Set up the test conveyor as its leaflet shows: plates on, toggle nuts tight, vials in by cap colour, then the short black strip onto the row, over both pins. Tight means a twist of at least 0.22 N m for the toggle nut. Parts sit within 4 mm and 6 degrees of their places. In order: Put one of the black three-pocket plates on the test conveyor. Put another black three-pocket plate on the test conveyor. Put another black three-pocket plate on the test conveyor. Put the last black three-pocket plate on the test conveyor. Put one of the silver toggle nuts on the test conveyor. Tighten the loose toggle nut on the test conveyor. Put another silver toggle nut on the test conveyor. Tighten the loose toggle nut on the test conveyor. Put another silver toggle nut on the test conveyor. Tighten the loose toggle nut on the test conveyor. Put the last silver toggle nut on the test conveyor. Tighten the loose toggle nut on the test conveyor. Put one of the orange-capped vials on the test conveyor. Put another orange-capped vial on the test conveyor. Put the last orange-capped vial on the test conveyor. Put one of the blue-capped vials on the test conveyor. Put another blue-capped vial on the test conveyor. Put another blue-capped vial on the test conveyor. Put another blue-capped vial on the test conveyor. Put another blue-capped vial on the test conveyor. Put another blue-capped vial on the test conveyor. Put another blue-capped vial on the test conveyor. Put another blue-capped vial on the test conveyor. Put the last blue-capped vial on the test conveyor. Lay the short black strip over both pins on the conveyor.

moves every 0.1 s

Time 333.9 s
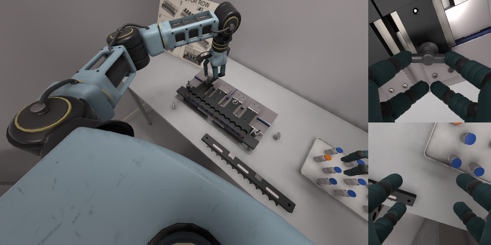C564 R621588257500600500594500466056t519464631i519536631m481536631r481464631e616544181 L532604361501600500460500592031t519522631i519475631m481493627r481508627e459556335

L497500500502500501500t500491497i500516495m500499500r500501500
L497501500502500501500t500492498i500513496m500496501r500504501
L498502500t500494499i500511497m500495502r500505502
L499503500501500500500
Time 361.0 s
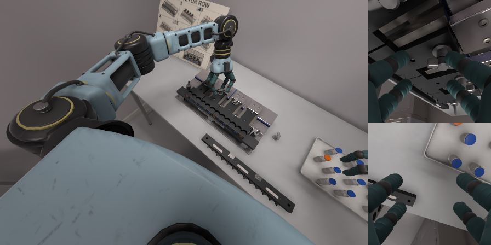C564 R621588257500600500594500467056t519464631i519536631m481536631r481464631e616544181 L540607343512591460596500529038t519525630i519471631m481471631r481528631e463560334

L507502475521498506500t500506501
L508504486529488511500t500504501
L513506500532478513500t500502500
L512504507524480509500
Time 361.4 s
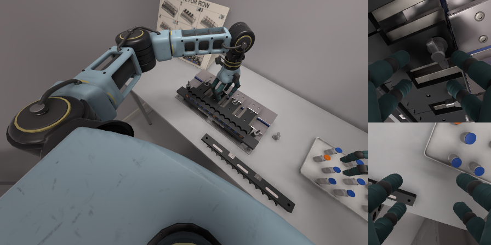C564 R621588257500600500594500467056t519464631i519536631m481536631r481464631e616544181 L544609340502600493590501544043t519530631i519471631m481471631r481528631e465557334

L507502506t500499500
L502500503505496501500t500498500
hold
hold
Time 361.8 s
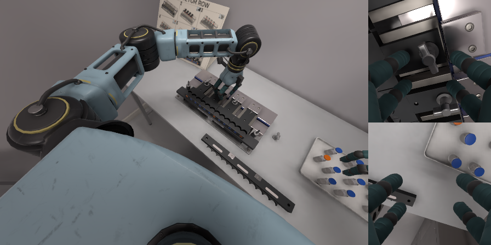C564 R621588257500600500594500467056t519464631i519536631m481536631r481464631e616544181 L545610341501600500587499550042t519529631i519471631m481471631r481528631e468555333

Lt500494500i500506500m500506500r500495500
Lt500488500i500512500m500512500r500489500
Lt500496500i500503500m500503500r500497500
Lt500494498i500509497m500509498r500491498
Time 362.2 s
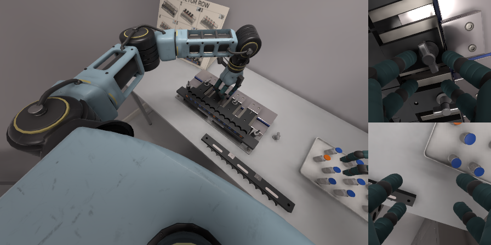C564 R621588257500600500594500466056t519464631i519536631m481536631r481464631e616544181 L545610341501600500587499550027t519521631i519478631m481478631r481522631e468555334

Lt500496500i500505500m500505500r500496500
Lm500504500
Lt499500500i500501500m500501500
Lt500492497i500512496m500512496r500488496
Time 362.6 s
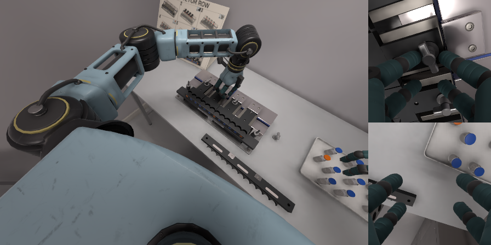C564 R621588257500600500594500467056t519464631i519536631m481536631r481464631e616544181 L545610341501600500587499550017t519517631i519484631m481483630r481517630e468555334

L498500499500504500500t500495500i500505500m500504500r500497500
L494500498500525501500t500497501i500498501m500502501r500498501
L490500497500549501500t500504501m500500502r500500502
L487500498500565501500m500502501r500498501
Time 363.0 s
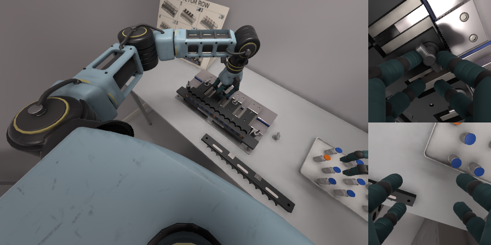C564 R621588257500600500594500466056t519464631i519536631m481536631r481464631e616544181 L543610341500600501599500517016t519515631i519484631m481488631r481513631e467555334

L487499500499572500500m500504501r500496501
L487499503499574500500m500504500r500496500
L488500505499574500500m500505500r500495500
L490500507500574500500m500505500r500495500
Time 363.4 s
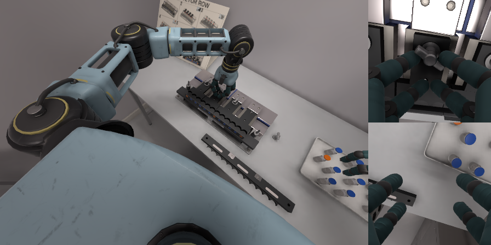C564 R621588257500600500594500467056t519464631i519536631m481536631r481464631e616544181 L539610342500600500576500435019t519518631i519483631m481493631r481508631e463554335

L492500508500572500500i500502499m500501499r500499499
L494500507500559500500t500493498i500512496m500510495r500490495
L496499506500545500500t500487495i500522491m500518489r500482489
L497499505500534500500t499486494i500523490m500520489r500480489
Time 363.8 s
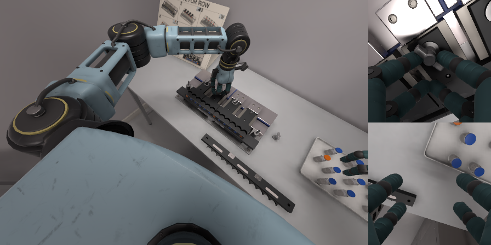C564 R621588257500600500594500466056t519464631i519536631m481536631r481464631e616544181 L538610344500600500518500402013t519515630i519486630m481495630r481506630e461553335

L498499505500530500500t499493497i500513495m500511494r500489494
L499499504500529500500t499492497i500514494m500514493r500486493
L499499504500529500500t499489496i500516492m500516491r500484491
L499499504500530500500t499487495i500519491m500518490r500482490
